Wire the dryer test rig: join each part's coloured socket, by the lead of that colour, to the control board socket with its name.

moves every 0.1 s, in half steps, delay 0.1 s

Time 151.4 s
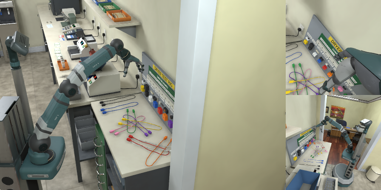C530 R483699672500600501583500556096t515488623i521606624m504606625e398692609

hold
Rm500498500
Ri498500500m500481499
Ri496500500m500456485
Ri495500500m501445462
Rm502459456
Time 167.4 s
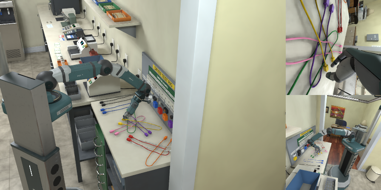C530 R468786683442577527470511405012t515528625i515565626m506544575e441688662

R500512498485508506500
R500516498487508506500
R500520498491506505500
R500520498
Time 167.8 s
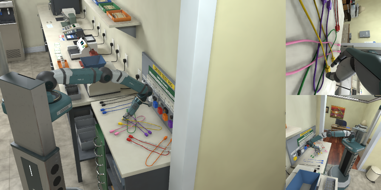C530 R468790683440577523465501406012t515528625i515565626m506544575e440701662

R500516498
R500510498500500500500
hold
hold
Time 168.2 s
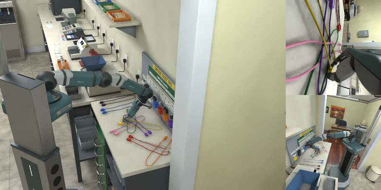C530 R468792682440577523465500406012t514527625i515565626m506544575e439705661

Rt501507500i500494500
hold
Rt502507500i501493500
Rt502507499i501492499
R500504502t502507499i501492499
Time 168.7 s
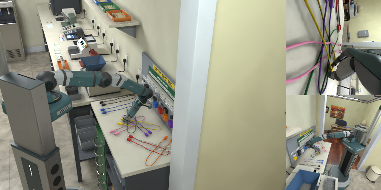C530 R468791682440576523465500406006t513532625i515562626m506544575e439705661

Ri501497499
Rt502507498i502490497m500500499
Rt503517494i504480493m500500497
Rt504526490i505472488
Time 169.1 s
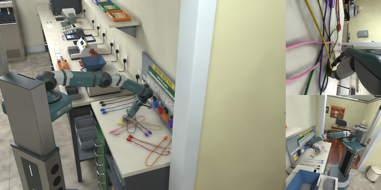C530 R468791683440576523465500406003t514534625i515560626m506544574e439705661

Rt504527489i505471487m500500497
Rm500500497
Rm500500497
Rm500500497
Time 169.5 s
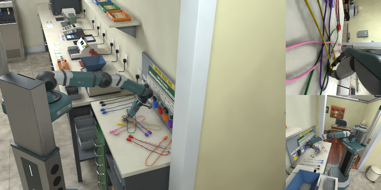C530 R468791682439576523465500406000t513536624i516558626m506544570e439706661

R500504500m500500497
hold
Rm500500497
R500500500
R500484500m500500497
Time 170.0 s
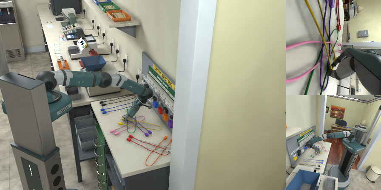C530 R468791682440576523465500406000t513536624i516558626m506544566e439705661

R498464500502498500500
R493446505514490500500t504520493i504478491m500501498
R485438510526478500500t503513496i502485495m500501498
R478446515534470499500t504514495i503484494
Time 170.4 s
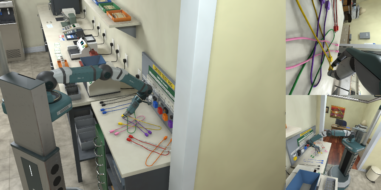C530 R467781684438574525472510404001t513535624i516558626m506545563e440686663

R476460516536466499500t504517494i504481493
R476468518538464498500t504520493i504478491
R476470518536462499500t504522492i503476490
R479470519536460499500t505525490i502474488
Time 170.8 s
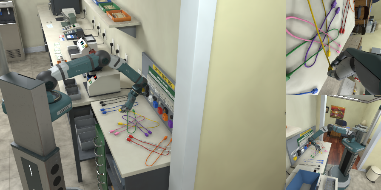C530 R461774687431567528498536407001t513535624i519557626m506545562e437667664

R479472521534460499500t506527489i503472487
R481474523532458497500t506524491i504475489
R483476523532458497500t506522492i504477491
R487480524530458498500t505514496i503485495
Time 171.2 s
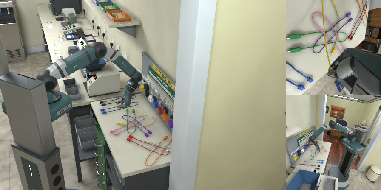C530 R457768692425562521526558422001t512535624i516557626m506545562e432656665

R490482528528456496500i502486495
R493484531528456496500t504514496
R493486531528454496500
R495488533525454494500
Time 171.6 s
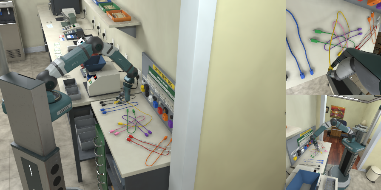C530 R454764698421561508550570449002t514534625i516558626m506545562e428650667

R497490533523454494500
R499490535523454494500
R499494536521452493500
R502494538521452493500
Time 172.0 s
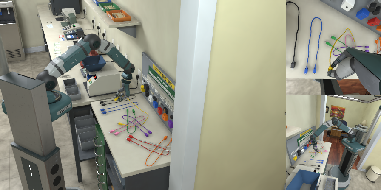C530 R454763704423564494564574477002t514534625i516558626m506545562e425648668

R502496540521452493500
R504496540519452491500
R504498542519452491500
R504498542519452489500t501515495
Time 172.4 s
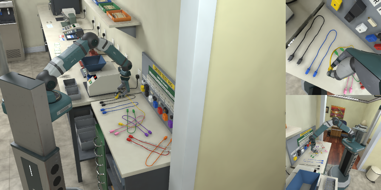C530 R455762713434571475570570517002t514534625i516558626m506545562e421647672

R502500540517450489500
R504500540514450488500
R506500540514452488500
R506500540514452486500
